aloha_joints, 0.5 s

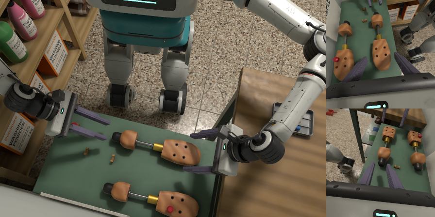R joints 83 56 -99 107 -59 42 -60, 441 -79 57, 4 74 -67, 100 -2 3, 40. L joints 91 56 -101 87 -54 68 -76, 484 200 67, -8 -58 -81, -99 13 0, 94. Torso joints 304. Base. Camera 689 103 907, -37 0 -93, -10 99 4
[1.588, 0.972, -1.758, 1.523, -0.943, 1.190, -1.326, 0.73, 1.440, 0.984, -1.727, 1.868, -1.024, 0.727, -1.041, 0.31, 0.304, 0.000, 0.000, 0.000]

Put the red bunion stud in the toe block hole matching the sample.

[1.687, 0.946, -1.739, 1.261, -0.866, 1.431, -1.455, 0.73, 1.618, 0.940, -1.759, 1.833, -1.127, 1.063, -1.063, 0.31, 0.305, 0.000, 0.000, 0.000]
